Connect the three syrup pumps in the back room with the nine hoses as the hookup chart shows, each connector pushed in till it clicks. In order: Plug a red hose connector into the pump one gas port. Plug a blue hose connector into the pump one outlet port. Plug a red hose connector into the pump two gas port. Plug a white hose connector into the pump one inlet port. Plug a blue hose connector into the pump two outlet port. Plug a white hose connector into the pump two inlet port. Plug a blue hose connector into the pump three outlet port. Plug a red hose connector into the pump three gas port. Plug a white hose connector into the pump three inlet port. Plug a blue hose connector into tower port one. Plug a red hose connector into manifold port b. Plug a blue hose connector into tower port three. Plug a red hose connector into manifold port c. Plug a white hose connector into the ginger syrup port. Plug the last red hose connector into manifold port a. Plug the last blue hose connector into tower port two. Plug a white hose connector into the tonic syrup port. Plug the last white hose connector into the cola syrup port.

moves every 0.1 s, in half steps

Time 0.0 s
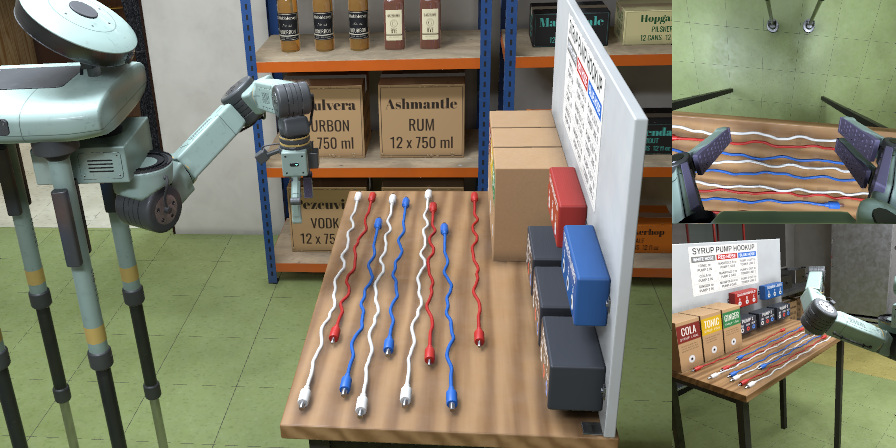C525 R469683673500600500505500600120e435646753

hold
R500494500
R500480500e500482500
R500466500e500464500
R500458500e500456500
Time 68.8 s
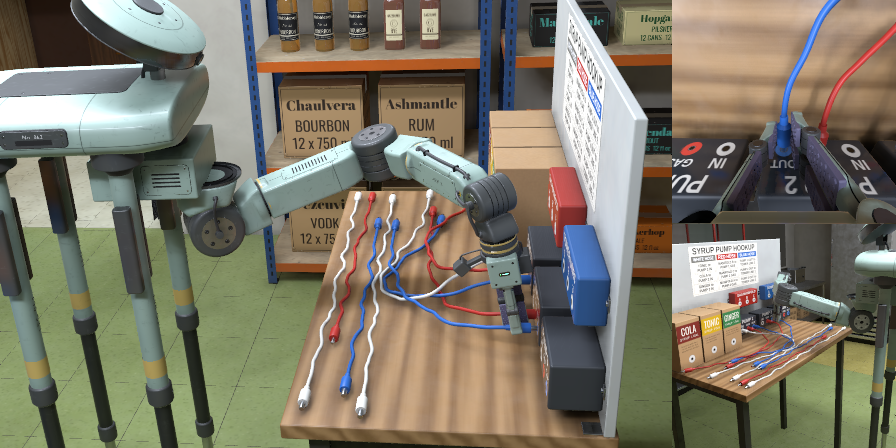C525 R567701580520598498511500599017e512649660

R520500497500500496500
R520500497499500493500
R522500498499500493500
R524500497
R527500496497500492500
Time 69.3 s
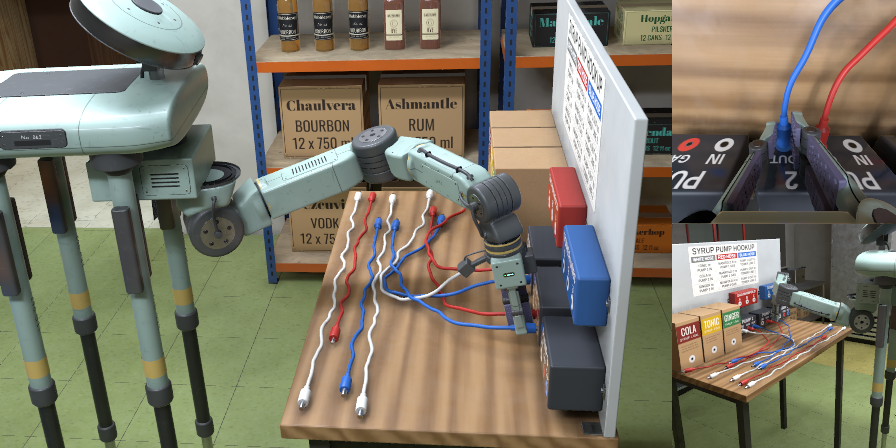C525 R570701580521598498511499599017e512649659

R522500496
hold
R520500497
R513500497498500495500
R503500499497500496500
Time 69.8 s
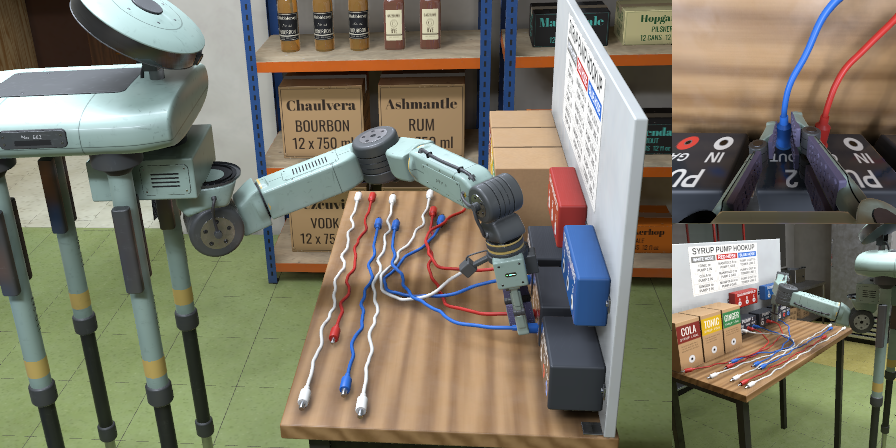C525 R570701580521598498511499599017e512649659

R498498499498500499500
R496498500499500502500e497492501
R494498499
hold
hold
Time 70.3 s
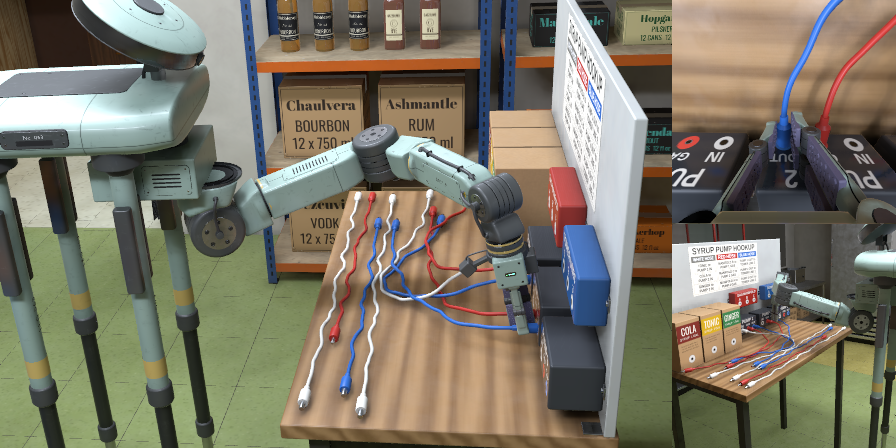C525 R570701580521598497511500599017e512648660

R496498498
R498498499499500502513
hold
R500498500500500500500
hold
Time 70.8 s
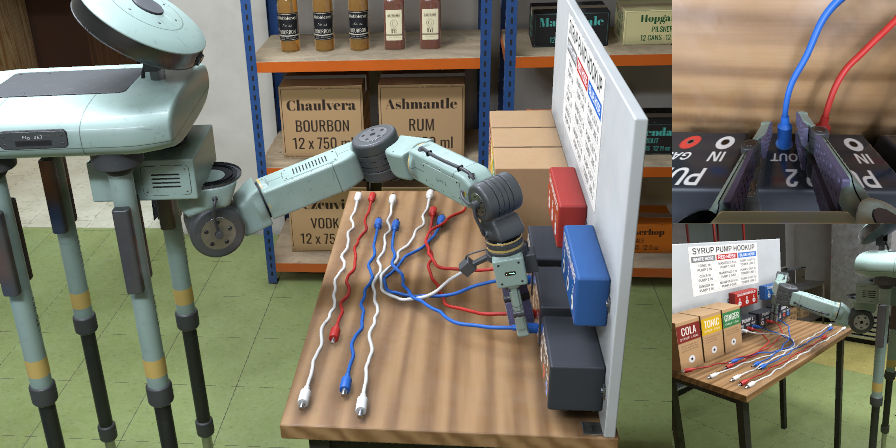C525 R570701580521598497512500599030e512649660

R500498500
R497486501
R493470501500500500497
R485452499500504500500
R474442493500510500500
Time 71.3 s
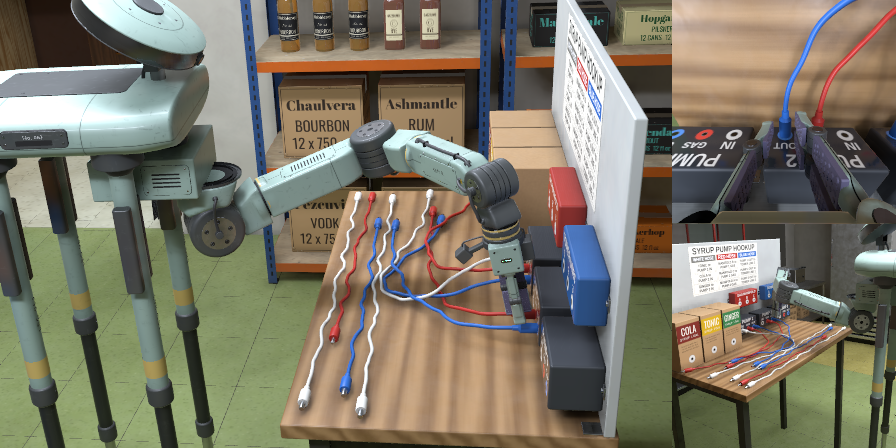C525 R567693580521598497514501599027e511646660

R463456485500520500500e491476504
R452478480502528501500e492484507
R448492475502534501500e496496507
R447496472500538500500e499504511
R445498472500538500500e501504507
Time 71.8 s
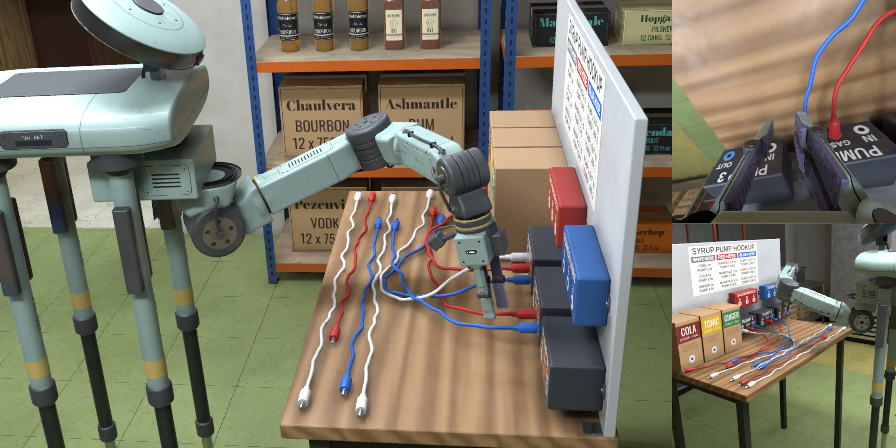C525 R554688574520598491542500591027e509643662

R444498473499538502500e500502504
R442498472499540502500
R443496471500540500500
R445496472502538501500
R443496471501538503500
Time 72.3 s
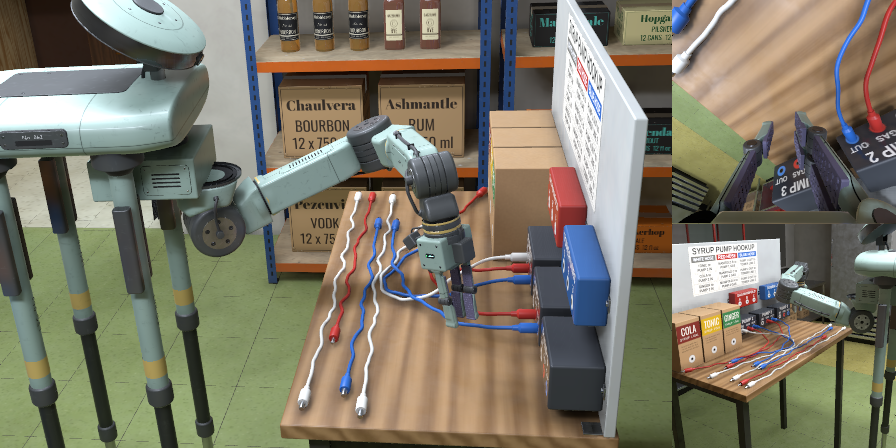C525 R538687566515598485572500570027e510644662

R442498472499540502500
R444498473500538500500e504504493
R444498473500538500500e504502488
R442496472500538500500e504502484
R442498472499538502500e506510483
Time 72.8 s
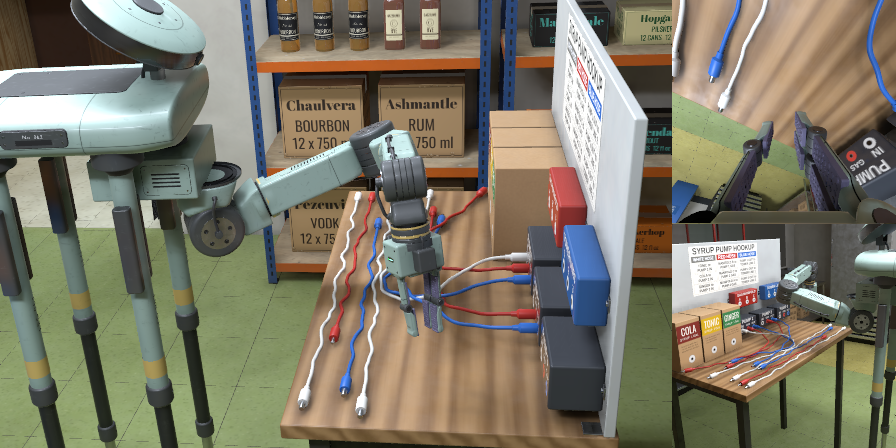C525 R523687559509598481592499539027e511646659

R442500472499540502500e507508479
R442506472500540500500
R440512471500538500500
R437524470500538500500
R437536470500538500500
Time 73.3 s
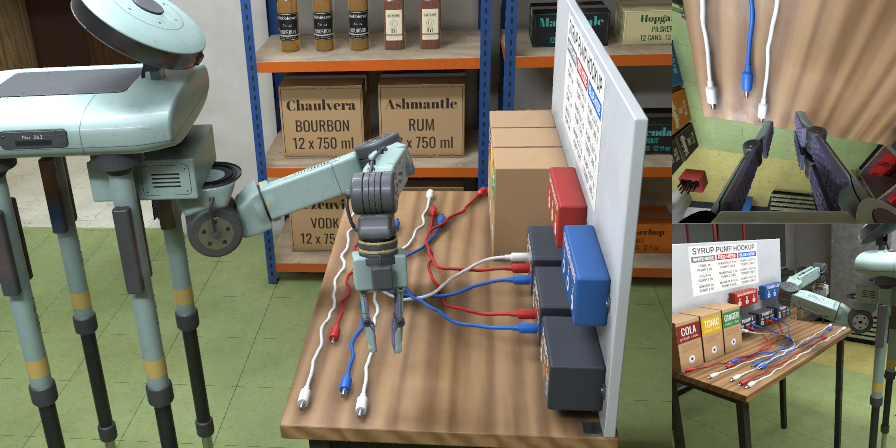C525 R506690551502598479600499504027e513649652

R446546474499530502500e509524473
R456552480499522502500
R471540487500512500500
R486524493500506500500
R495510497
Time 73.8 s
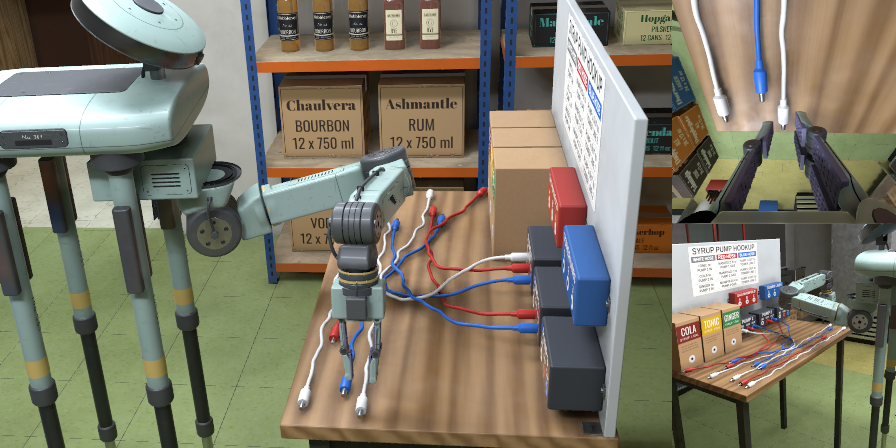C525 R498700547498598479599499489027e515655647

R498504499
hold
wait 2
R500512500
R500524500
R502536501
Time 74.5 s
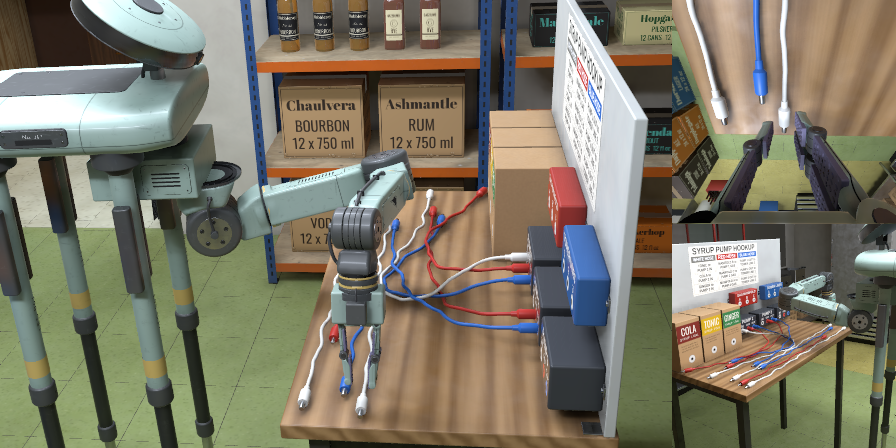C525 R498703547498598479599500489027e516657647

R502542501e503516504
R500540500e502514501
R500530500e502512501
R500520500
R500512500
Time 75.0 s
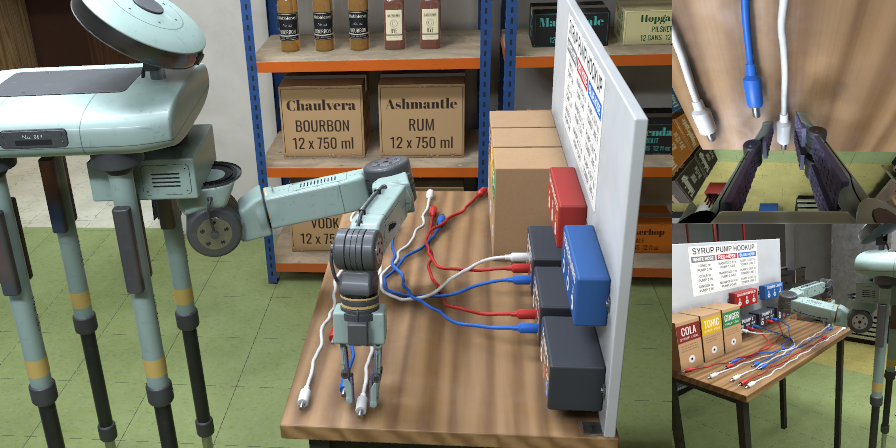C525 R498712547498598479599500489027e516660648

hold
hold
R500500500500500500473
hold
hold
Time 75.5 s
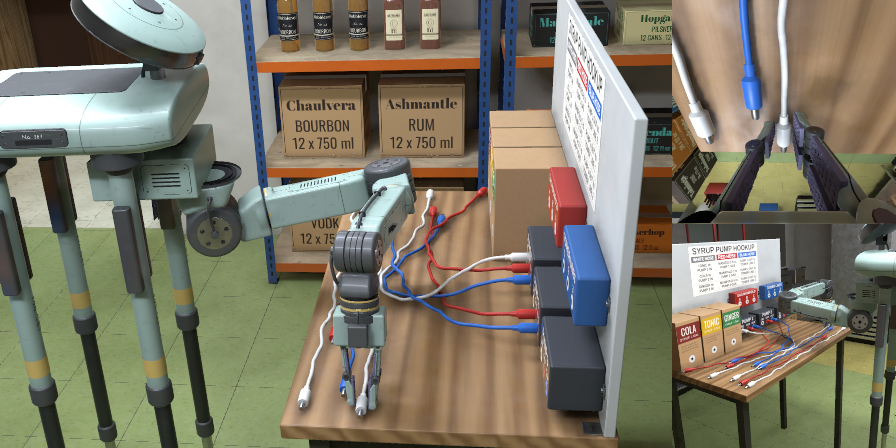C525 R498713547498598479599500489023e516661648

hold
hold
hold
hold
hold
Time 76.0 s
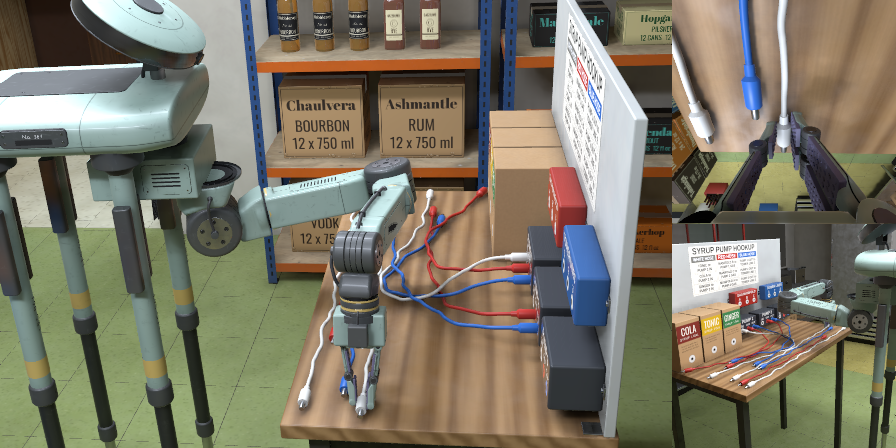C525 R498713547498598479599500489017e516661648

R501488498500496500500
R503474499500490500500
R508454497500480500500
R513440496500470500500e491456495
R519442498502466501500
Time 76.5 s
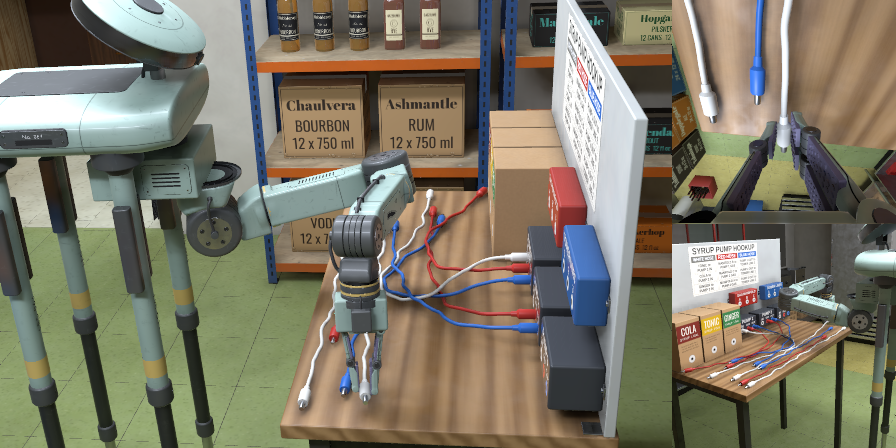C525 R500704546501598479600500503017e515655647

R527448500500464500500
R535460502500464500500
R538470504500464500500
R542478506500462500500
R546484508500462500500e493478505
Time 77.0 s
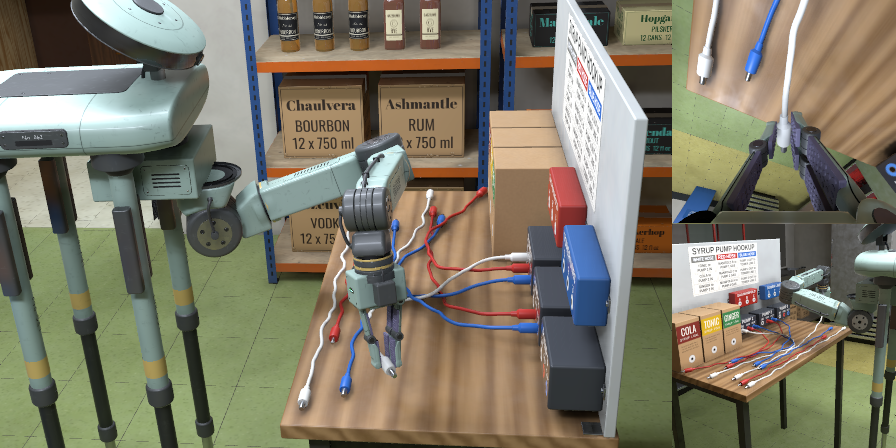C525 R509693547508598481593500537017e513648648

R549490510500464500500e494482508
R551492511500464500500e495484506
R553494511501462498500e495486504
R551496511501462498500e495486502
R551494511500464500500
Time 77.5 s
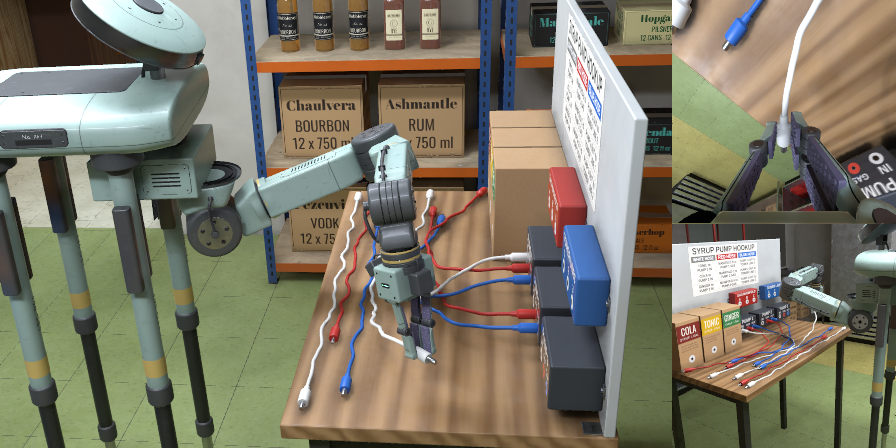C525 R523691550514598485574500567017e512643649

R553494511500464500500e502506496
R551494511501462498500e508520493
R549496510501462498500
R551496515500462500500
R552496522500464500500
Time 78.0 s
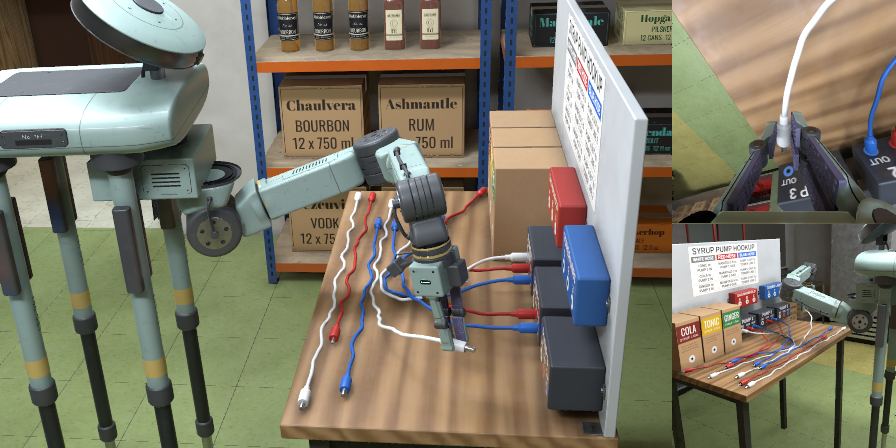C525 R537690553518598491546500589017e513645647

R552496534499464497500
R551498549501464498500
R543500569500470500500e492494546
R537504589500478500500e487494568
R528506602500484500500e485500582
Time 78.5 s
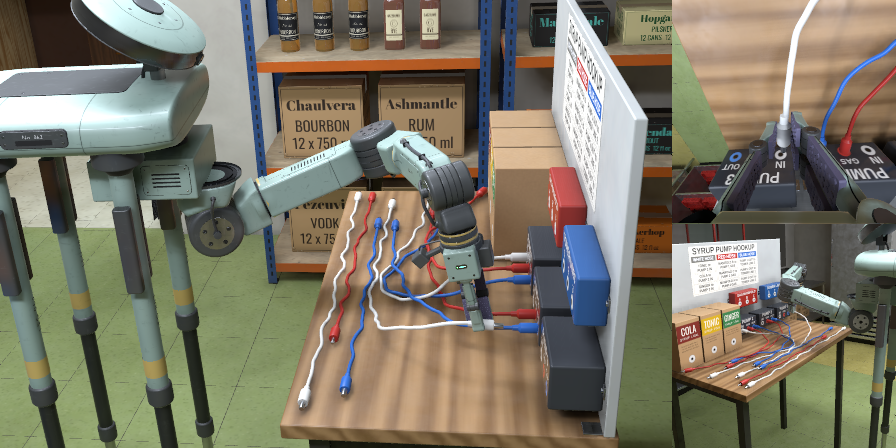C525 R549690569521598496519500598017e511644657

R521510603500490500500e481508585
R524518602502494501500e479516584
R529526601502496501500e478518577
R536536595e478520568
R540542584
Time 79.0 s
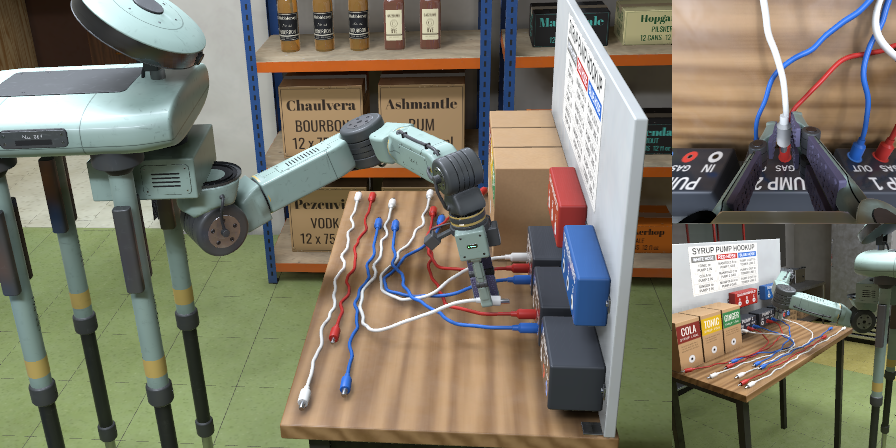C525 R557696596521598497513500599017e506648679

R545534557
R546522533
R537512515
R523502503
R512498499
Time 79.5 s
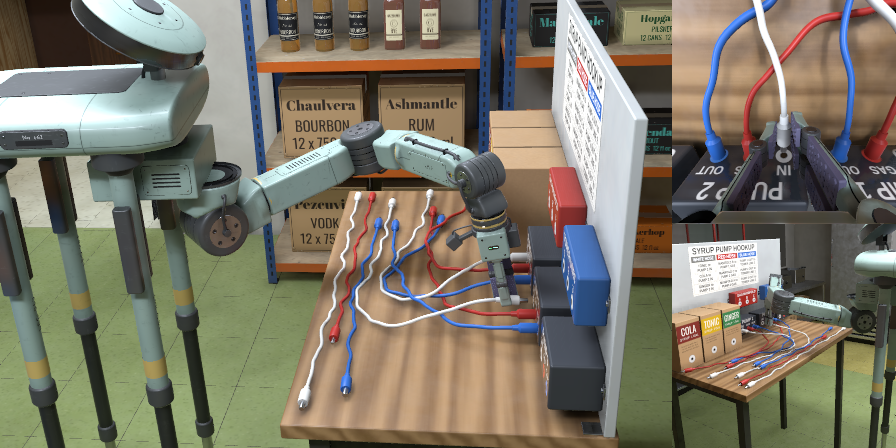C525 R567701605520598497513500599017e506653681

hold
R501500498
hold
hold
hold
hold
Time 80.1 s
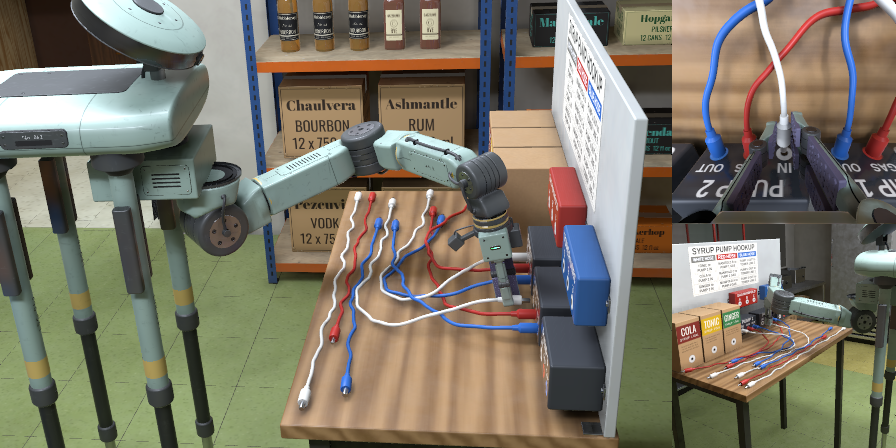C525 R568701604521598498513500599017e506653681

R504500500499496502500
R509502500
R509502500500498500500
R507500499
R507500499
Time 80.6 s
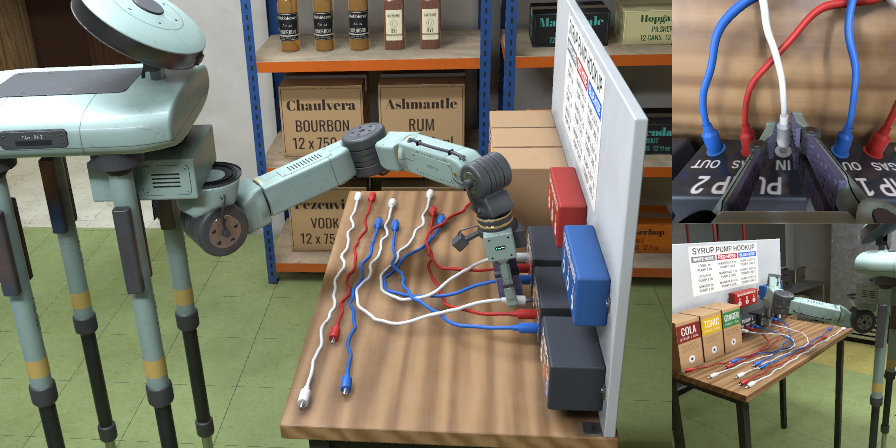C525 R570701604520598498511500599017e507654680

R507500499
R507500499
hold
hold
R509500500
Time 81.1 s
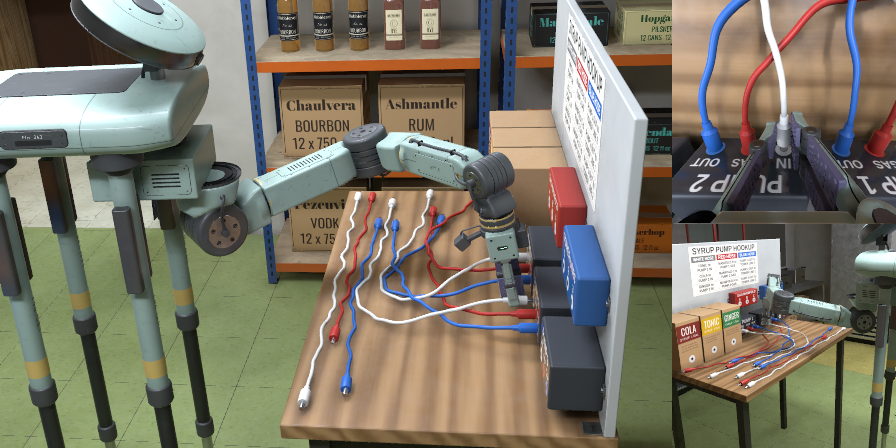C525 R571701604520598498511500599017e507654679

R514500498e501494494
R519500498500498496500
R519502498499500493500
R523502499
R526500498499500493500
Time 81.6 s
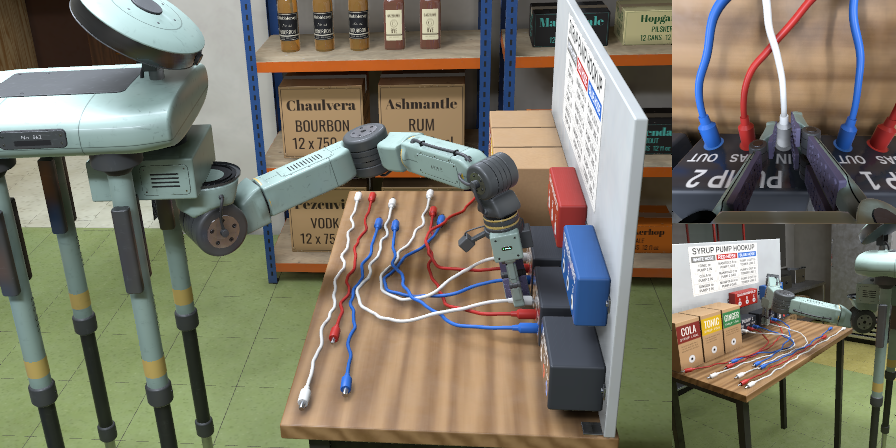C525 R573701604521598497511500599017e507654678

R523500499
R521500499
hold
hold
R512500499498498495500
R504500500497498496500
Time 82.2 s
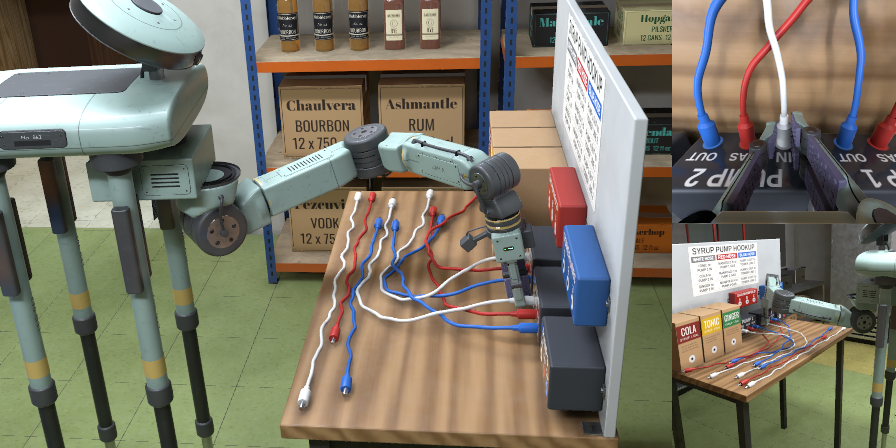C525 R573701604521598498511500599017e508654677

R499500502498498499500
R495498502
hold
R495498502501500503500
hold
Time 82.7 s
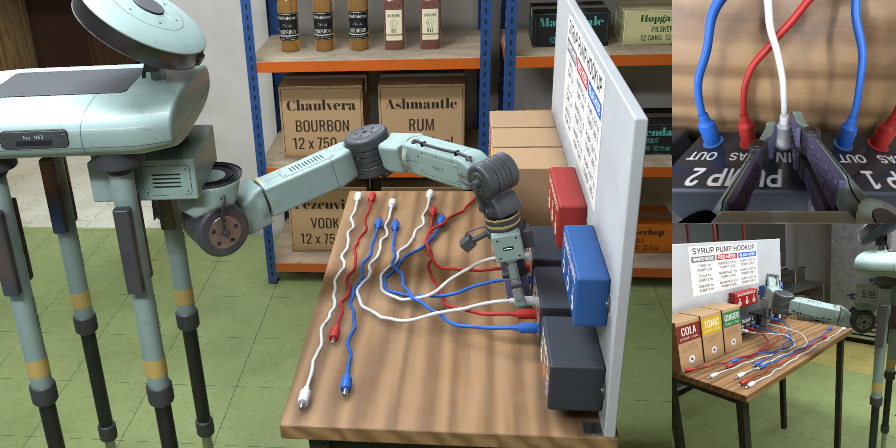C525 R573701604521598497511500599017e508654678

hold
R497500501
R499500502500500500513
hold
hold
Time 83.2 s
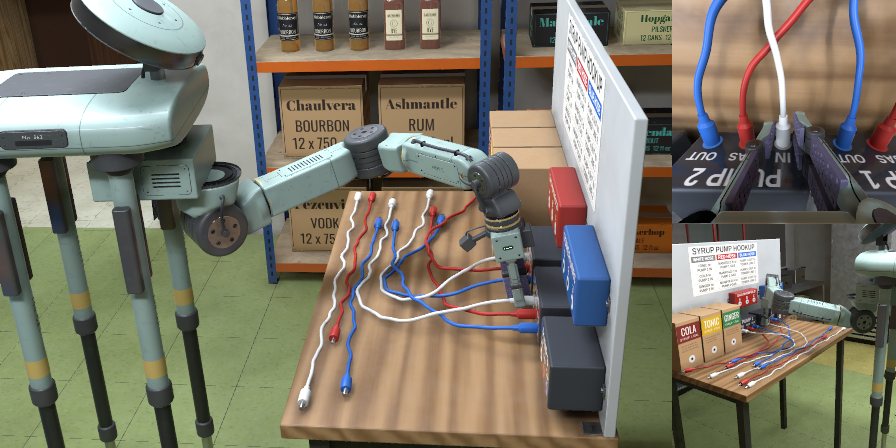C525 R573701604521598497511500599027e507654678

R500500500
R500496500
R498484499
R494470499500500500497
R483452498500502500500e491468500
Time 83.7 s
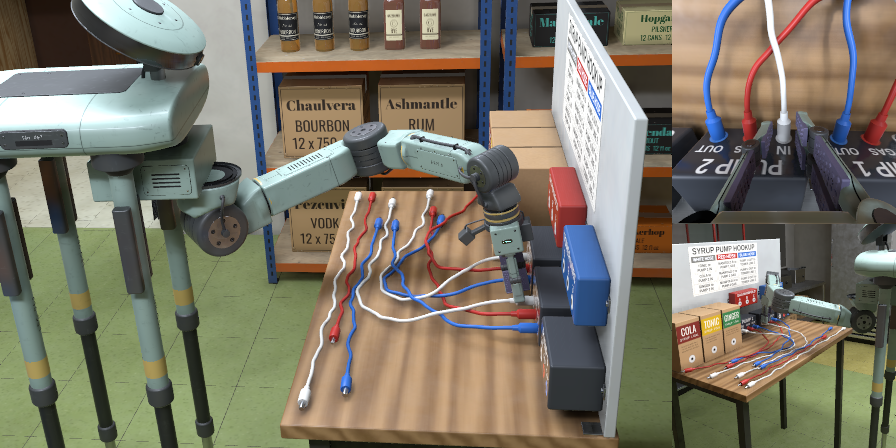C525 R572697604521598497511500599027e507653678

R472442492500508500500
R459454483500518500500
R446476474502528501500
R441492467502536501500
R437496465499538502500e495500509
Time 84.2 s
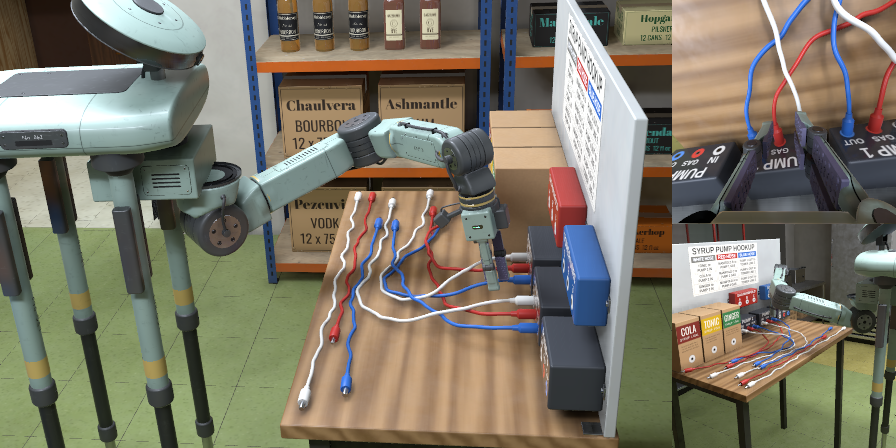C525 R559688598520598493534500594027e505648679

R433498463499538502500
R433498463500538500500
R435498464499538502500
R435496464499538502500
R433496463499540502500e504500493
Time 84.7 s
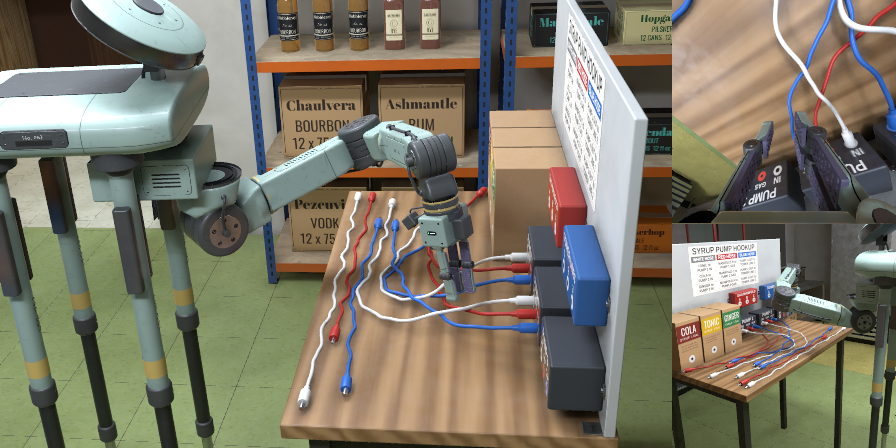C525 R541687588516598486565500576027e505649680

R433498463500538500500
R433498463500538500500
R435498464499538502500
R435498464501538503500
R435496464502538501500e511502479
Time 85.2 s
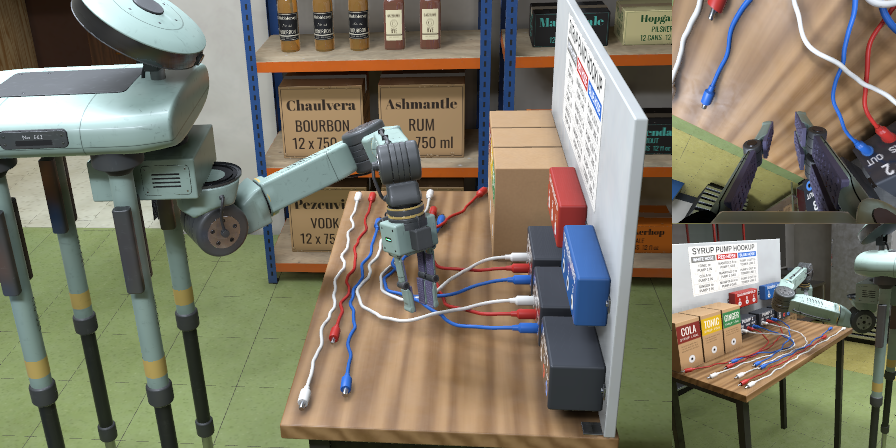C525 R523687578510598482588500548027e507651677

R435498464500538500500e510500476
R433500463499538502500e511504474
R432504462499538502500e514508469
R429510463499538502500e515510467
R430524461500538500500
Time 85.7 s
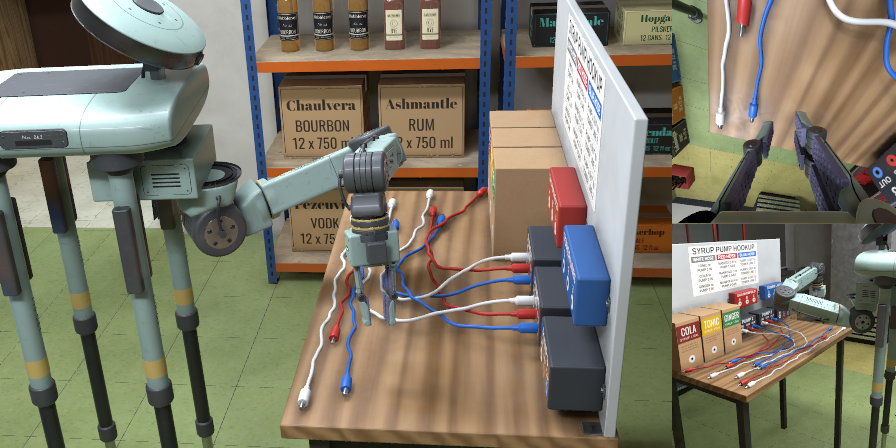C525 R504688569503598479599500514027e510652669

R430538461500538500500
R441548470499530502500
R457552478499520502500
R473540486500512500500
R486524493500506500500e503506495
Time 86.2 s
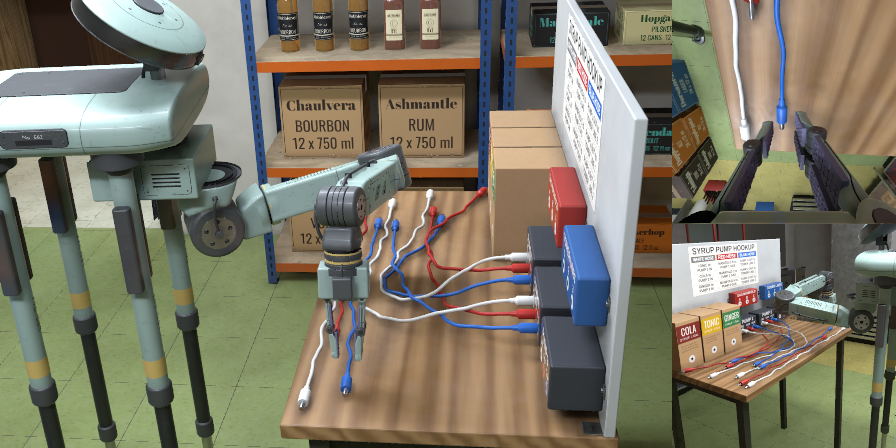C525 R492699562499598479600500493027e514658661

R495510497
hold
R500500500
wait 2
R500512500
R500526500
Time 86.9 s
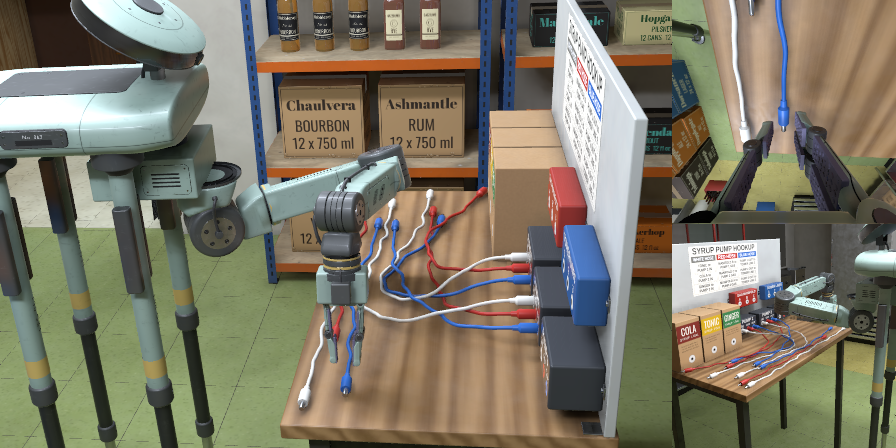C525 R491702562498598479600500493027e514658661

R500538500
R500540500
R500538500
R500532500
R499520502
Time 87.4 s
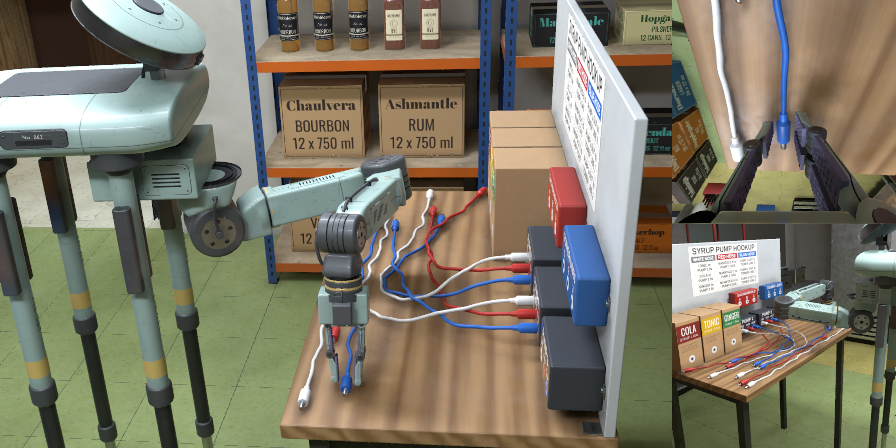C525 R491712562498598479600500493027e515664661

R500512500
hold
hold
R498500499500500500473
Re499492502
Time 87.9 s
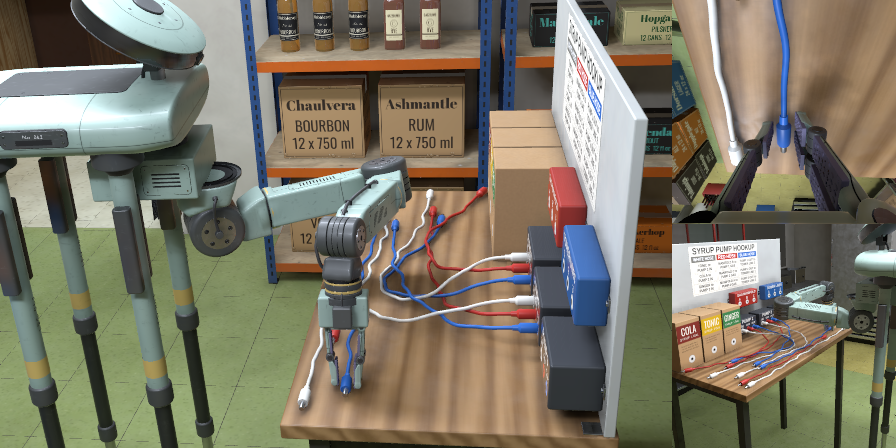C525 R491713562498598479600500493026e515665661

R500500500
hold
hold
hold
hold
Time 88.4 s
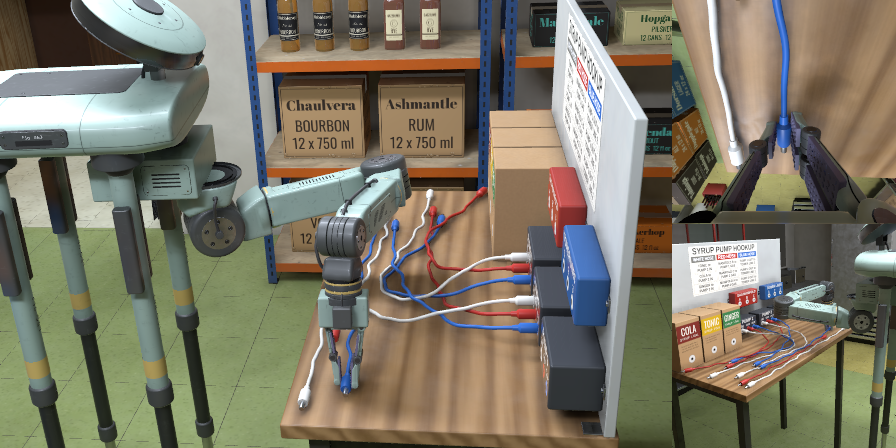C525 R491713562498598479600500493017e515664661

hold
hold
hold
R502486501500496500500
R505468498500490500500
R516448495500480500500
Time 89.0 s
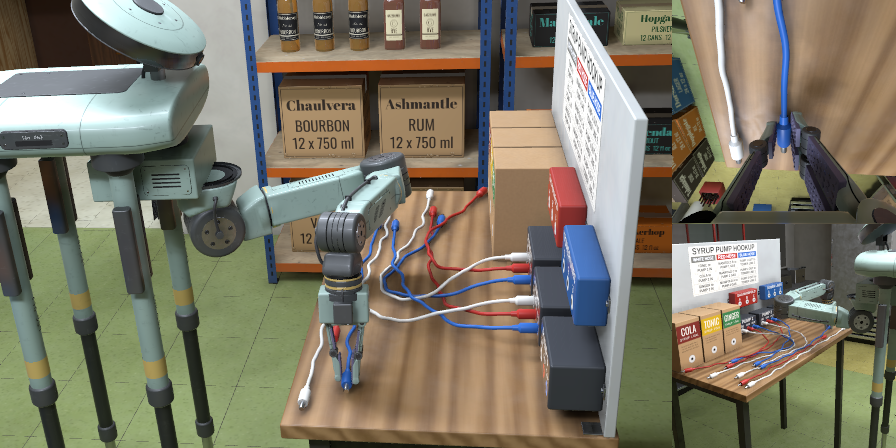C525 R492710562499598479600500496017e515662661

R527436491500472500500
R538442488500466500500e494456490
R542458484500462500500e495462488
R549472480500460500500e495466484
R551482479500462500500
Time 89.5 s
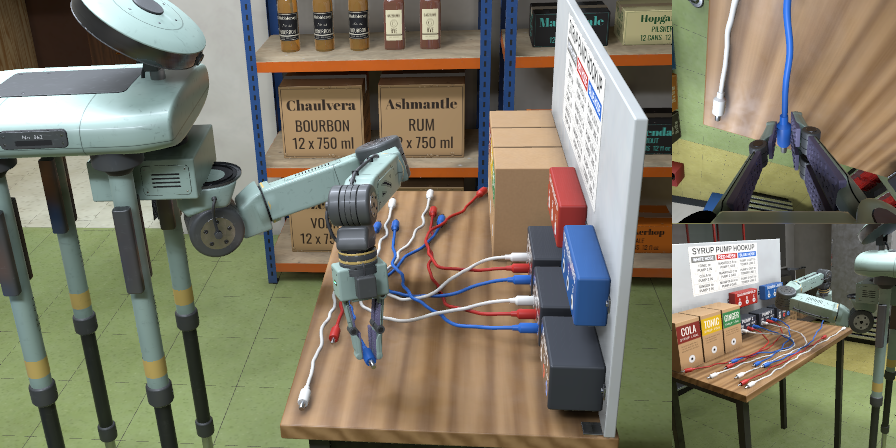C525 R502697558505598480596501528017e513652658

R554488478500462500500
R556492479501462498500
R557496478499462497500
R555496477498462499500
R555496477498462499500e499484472
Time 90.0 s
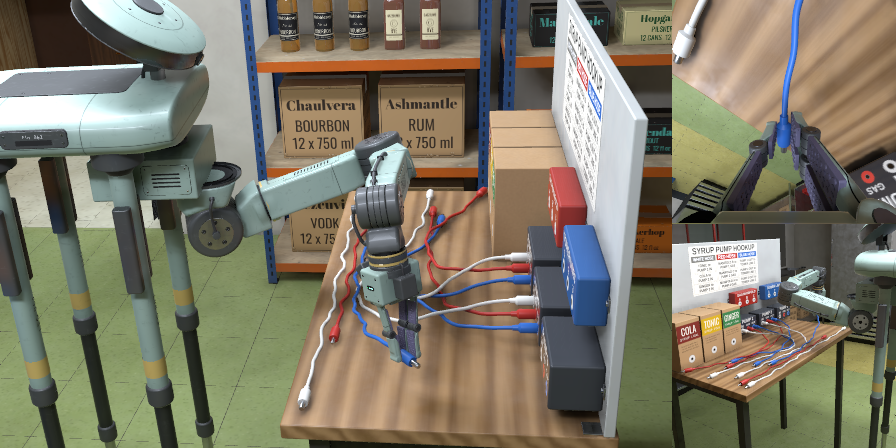C525 R517695552512598483580501560017e513649651

R557494478501462498500e498482470
R554496478501462498500e498486465
R554498478500462500500e498490465
R555498477498462499500
R557502478499462497500
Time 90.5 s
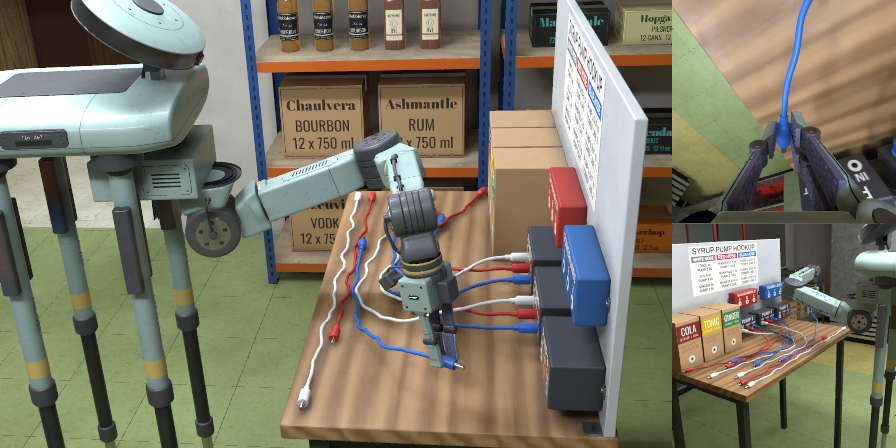C525 R532694546517598489554501584017e513646642

R558506478501462498500
R559514477500462500500
R563524474498462499500e500512453
R567532474499464497500e498516452
R565528479499472497500e497514453
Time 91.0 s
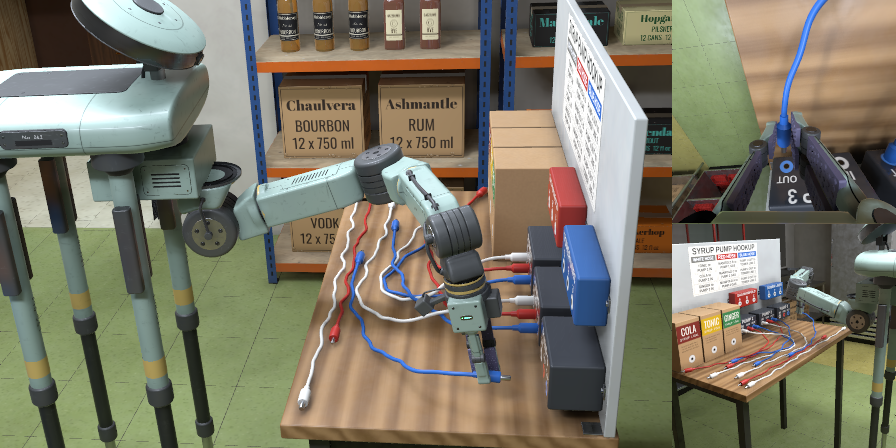C525 R549699539519598496521500598017e513648628

R559520486499482497500
R545510492
R525504495500498500500
R511500497
R504500500
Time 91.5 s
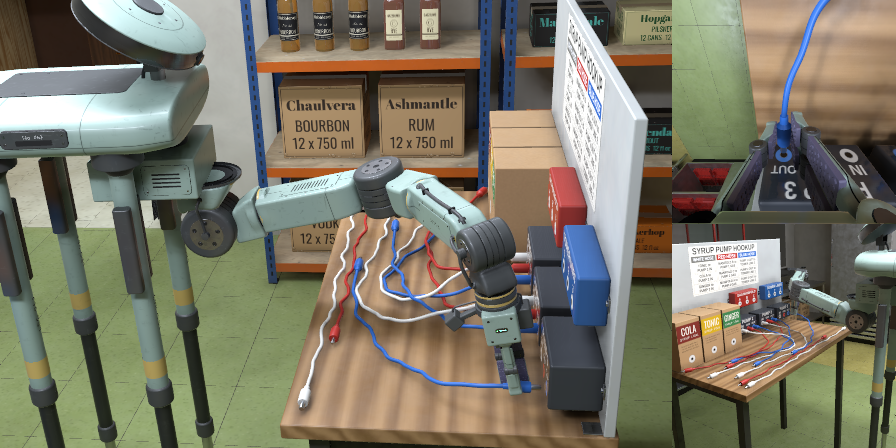C525 R559701537520598497512500599017e512651621

R502500501
hold
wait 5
R505500498500498500500
R511500497500496500500
R510502498
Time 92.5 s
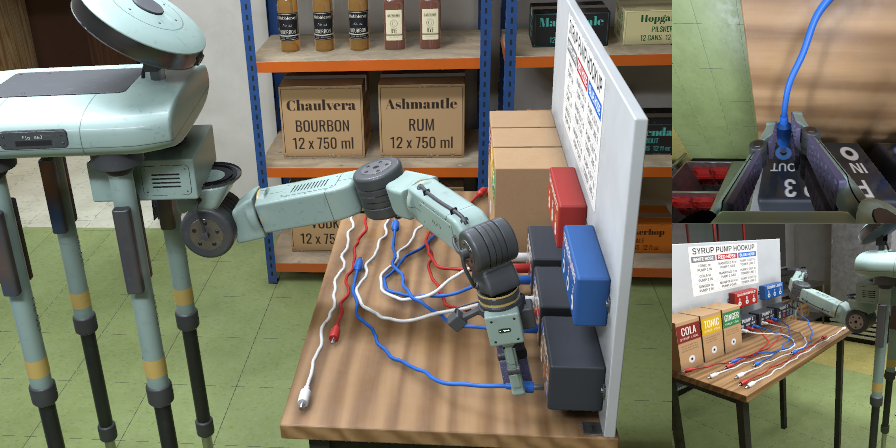C525 R560701536520598498511500599017e512652620

R507502499
R507500499
R508500497
R507500499
hold
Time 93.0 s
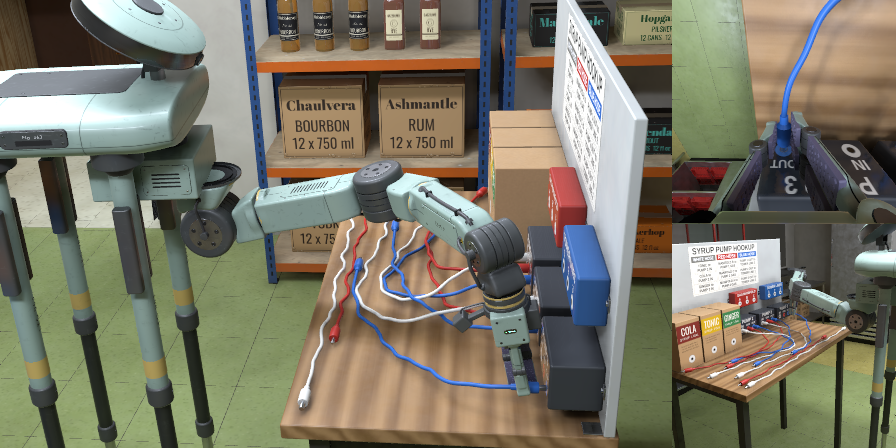C525 R562702536520598498511500599017e512652619

R503500499499500497500
hold
hold
R510500498
R517500498
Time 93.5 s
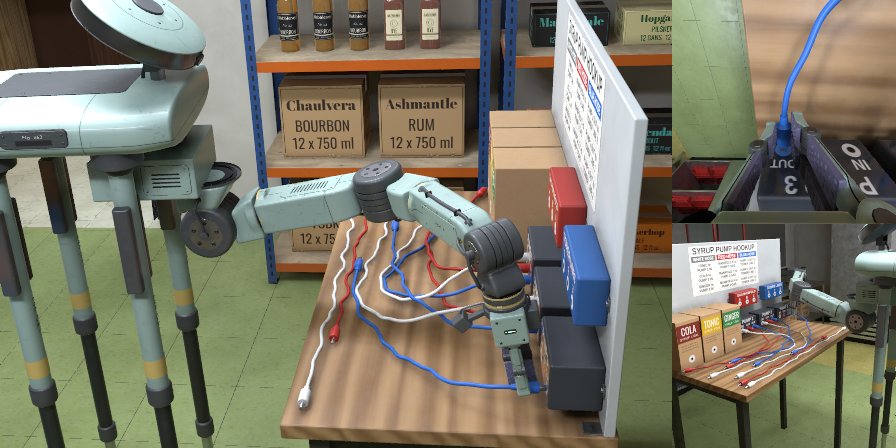C525 R562702536520598498511500599017e511652619

R520500497497500496500
R520502497497500494500
R524502497497500492500
R527502496
R527502496497500492500
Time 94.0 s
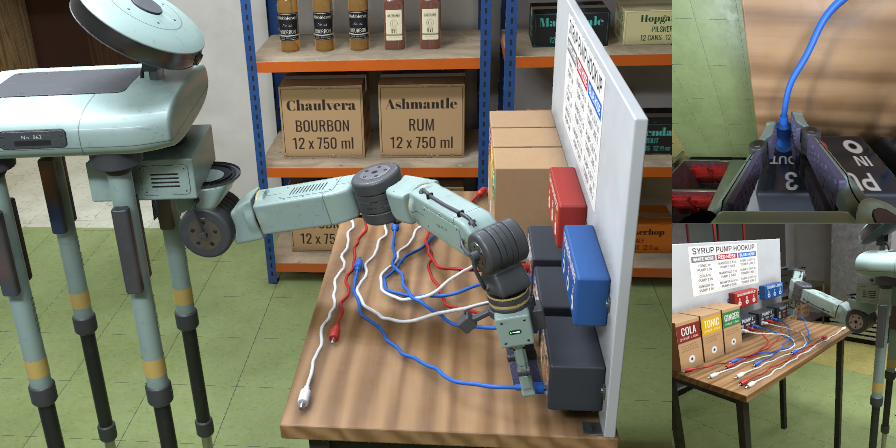C525 R564702536521598498511500599017e511653617

R529502497
hold
R520502497
R513500497498500495500
R504500500499500497500
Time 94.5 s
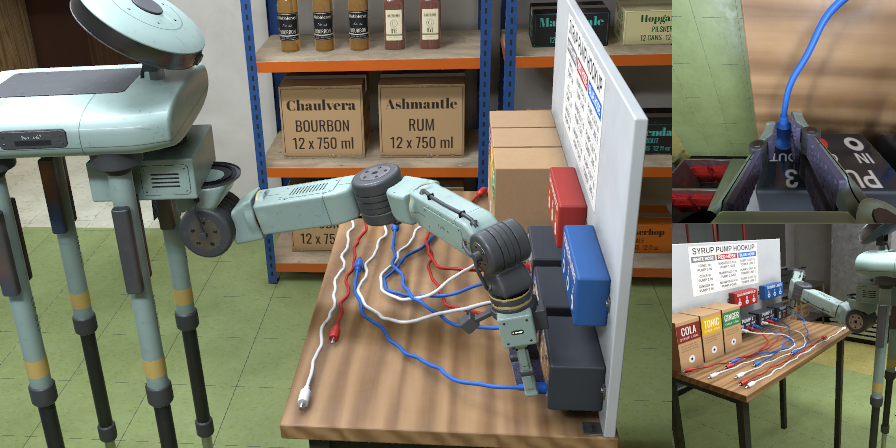C525 R565702536521598498511499599017e511653617

R500500500498500499500
R496500500499500502500
hold
R496500500
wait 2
R498500499
